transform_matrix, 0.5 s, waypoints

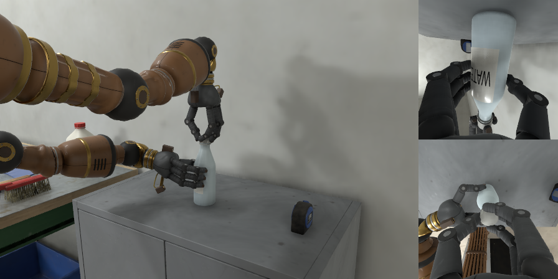R 739 -138 203, 0 -1 -100, 8 -100 1, 26, tips 0 -21 144, 23 0 139, 0 22 147, -23 2 142. L 736 -132 93, 36 -91 -21, 93 37 0, 56, tips 0 38 144, 23 -35 147, 0 -35 147, -23 -36 147. Camera -28 -672 406, 81 55 -22, 56 -83 -1
right matrix: 0.997 0.083 -0.001 0.739 0.083 -0.997 -0.007 -0.138 -0.001 0.007 -1.000 0.203; gripper: 0.026; thumb: 0.000 -0.021 0.144; index: 0.023 0.000 0.139; middle: 0.000 0.022 0.147; ring: -0.023 0.002 0.142
left matrix: -0.078 0.930 0.360 0.736 0.194 0.368 -0.909 -0.132 -0.978 -0.001 -0.209 0.093; gripper: 0.056; thumb: 0.000 0.038 0.144; index: 0.023 -0.035 0.147; middle: 0.000 -0.035 0.147; ring: -0.023 -0.036 0.147

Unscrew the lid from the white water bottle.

right matrix: 0.990 0.142 0.003 0.739 0.142 -0.990 0.002 -0.139 0.004 -0.002 -1.000 0.204; gripper: 0.011; thumb: 0.000 0.009 0.129; index: 0.023 -0.001 0.143; middle: 0.000 -0.023 0.120; ring: -0.023 -0.002 0.142
left matrix: -0.075 0.934 0.349 0.735 0.195 0.357 -0.914 -0.133 -0.978 0.000 -0.209 0.093; gripper: 0.041; thumb: 0.000 0.005 0.134; index: 0.023 -0.014 0.142; middle: 0.000 -0.014 0.142; ring: -0.023 -0.014 0.142
